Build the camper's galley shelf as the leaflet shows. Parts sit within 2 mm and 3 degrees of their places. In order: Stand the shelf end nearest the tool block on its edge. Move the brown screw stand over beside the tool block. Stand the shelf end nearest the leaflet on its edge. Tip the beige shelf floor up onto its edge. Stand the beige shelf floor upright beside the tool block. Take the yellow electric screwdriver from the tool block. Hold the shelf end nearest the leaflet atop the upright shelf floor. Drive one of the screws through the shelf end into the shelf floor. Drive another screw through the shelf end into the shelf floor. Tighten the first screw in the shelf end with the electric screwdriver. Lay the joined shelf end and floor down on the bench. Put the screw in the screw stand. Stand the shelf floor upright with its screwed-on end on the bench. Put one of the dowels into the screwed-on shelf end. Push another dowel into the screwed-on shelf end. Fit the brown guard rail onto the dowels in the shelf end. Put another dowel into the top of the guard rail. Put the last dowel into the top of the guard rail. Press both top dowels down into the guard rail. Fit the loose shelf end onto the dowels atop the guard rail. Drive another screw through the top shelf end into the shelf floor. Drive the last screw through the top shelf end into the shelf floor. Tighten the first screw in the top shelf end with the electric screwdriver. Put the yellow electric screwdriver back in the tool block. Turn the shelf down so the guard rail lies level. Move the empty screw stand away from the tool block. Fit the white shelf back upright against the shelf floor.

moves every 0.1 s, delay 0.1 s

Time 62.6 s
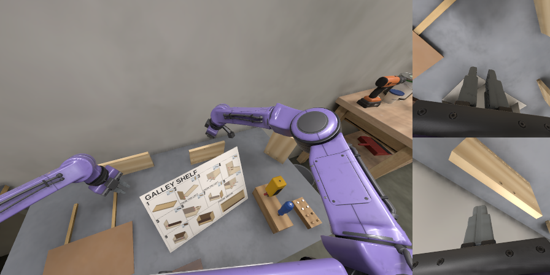C548 R507648387479593530456519412000e568563311 L414655316522597509540482590017e369578236

L465501532495480505500
L465500531495480505509
L465500531496479505500
L465500531496479506505
L465500531496480506500
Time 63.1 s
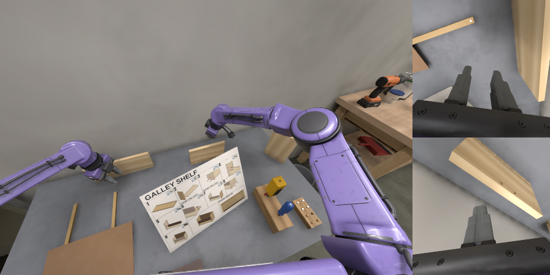C548 R507648387479593530456519412000e568563311 L399655329513599507511491599039e370578246

L465500531496480505500
L465500531496480505500
L465500531496479505500
L465500531496480506500e516504534
L467500529496481505500
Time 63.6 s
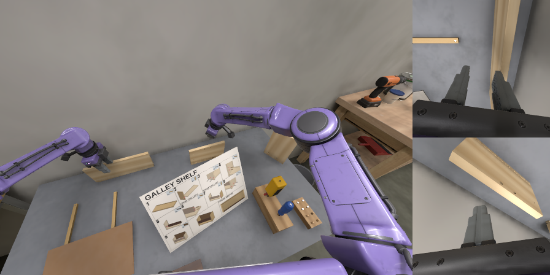C548 R507649387479593530456519412000e568563311 L384655343504600503481498598039e374578259

L477500520497487504500
hold
hold
hold
hold
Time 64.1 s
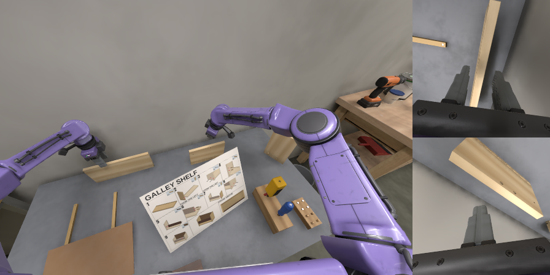C548 R507649387479593530456519412000e568564311 L376656349500600500467500594039e379579268

hold
hold
L499515500500499500500
L499529500
L499539499
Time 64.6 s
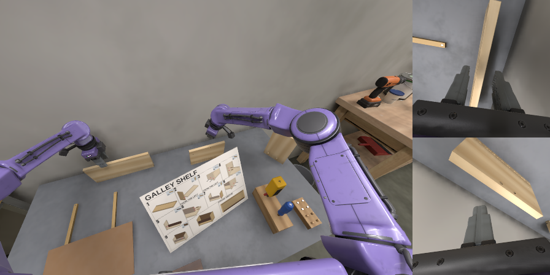C548 R507649387479593530456519412000e568564311 L376658349500600500467500594039e379579268

L499538500
L500531500
L500521500
L500511500
hold
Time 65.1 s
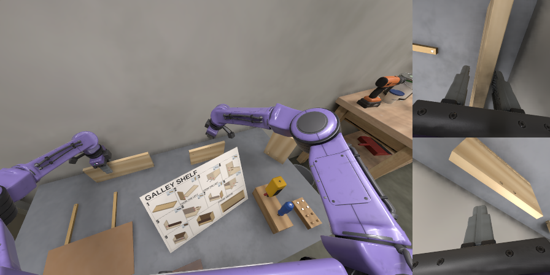C548 R507649387479593530456519412000e568564311 L376672349500600500466500594039e382585272

hold
hold
L500500499500499500461
hold
hold
L500500500500500500500
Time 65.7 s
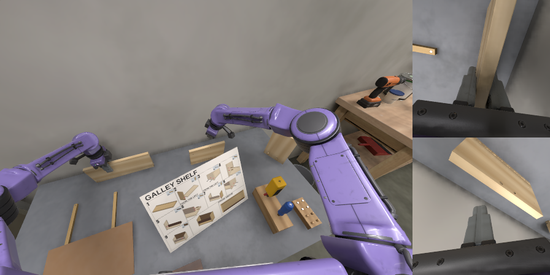C548 R507649387479593530456519412000e568564311 L376673349500600500466500594019e382585272

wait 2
R500479500 L500490500
R500458500 L500480500
R500440500 L501471500e493491492
R500437498 L501469499
R501437498 L501477499
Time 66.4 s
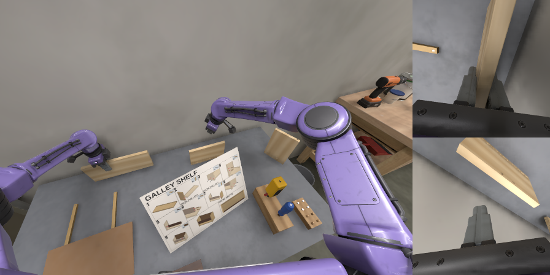C548 R507638387480593530456519412000e570557309 L376668349499600500466500594019e382583270

R501441499e505478492
R500459500 L501496501
R500479501
hold
hold
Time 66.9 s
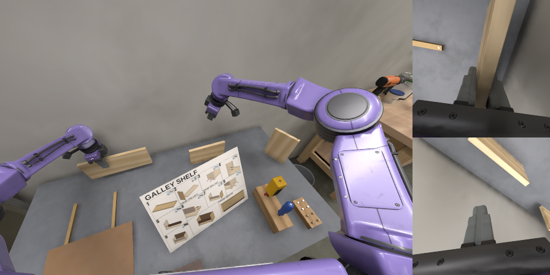C548 R507616387479593530456519412000e571549307 L376662349499600500466500594019e380581269

hold
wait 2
R501500498 L501498499
hold
hold
L501498499
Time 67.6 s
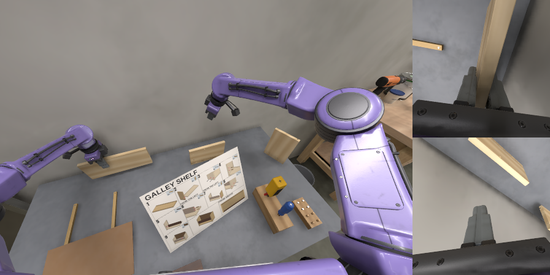C548 R507616386479593530456519412000e571548306 L376662349499600500466500594019e380581269

hold
hold
B499500501
B493500508
L500498499501500499500 B481500520
R499498497 B468499536
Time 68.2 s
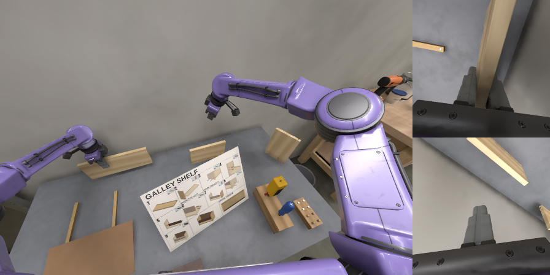C548 R507617386479593530456519412000e572548305 L376662348499600499466500594019e380581269

L498496493 B456498550
R497495491 B446497560
R498496493 B439496566
L501496497 B436496569
L502497499 B437496568
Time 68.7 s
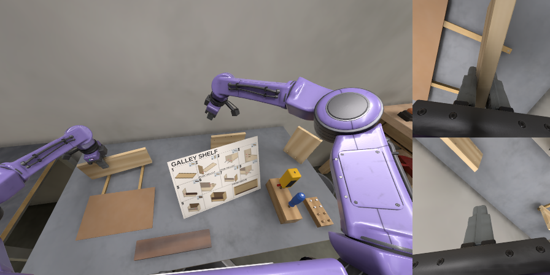C548 R507616386480593530456519412000e574548308 L376662349500600500466500594019e382581276

B440497563
B447497557
B456498548
L502499502 B468498536
R502502503 B481499520
